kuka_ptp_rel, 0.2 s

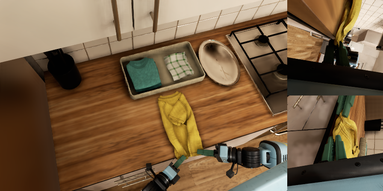R joints 88 44 -75 128 -139 36 120, 466 -2 918, 42 80 -43, 21 37 90, 5. L joints 69 60 -61 130 -121 17 -86, 462 87 917, 46 -85 -25, 12 -22 97, 6. Torso joints 375. Base. Camera 358 306 1944, 40 -13 -91, -29 -96 1

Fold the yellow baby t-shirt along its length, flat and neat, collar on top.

R: PTP_REL {A1 -0.03, A2 0.16, A3 -0.14, A4 0.06, A5 -0.06, A6 0.14, A7 -0.31}
R: GRIP(1.7)
L: PTP_REL {A1 -0.24, A2 -0.05, A3 -0.18, A4 -0.25, A5 0.01, A6 -0.38, A7 -0.34}
L: GRIP(3.4)
